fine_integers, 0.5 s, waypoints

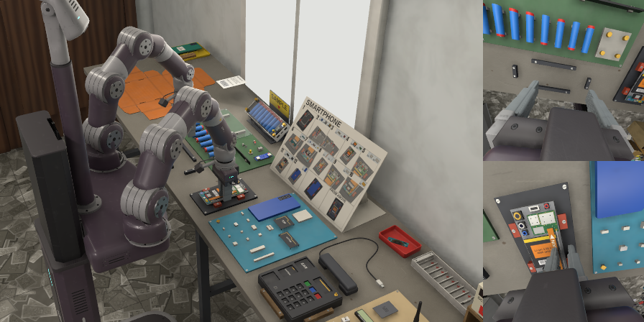R 411 37 33, 0 0 -100, 1 -100 0, 20. L 407 349 134, 0 0 -100, 0 -100 0, 94. Base. Camera -323 -1472 1354, 38 72 -58, 89 -46 0
41117,3686,3297,-31411,-199,21,1962,40653,34875,13446,31416,1,-23,9400,0,0,0

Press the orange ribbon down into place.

40943,3590,1727,-31426,-185,41,1963,40593,34824,13499,31428,0,-32,9400,15,17,3
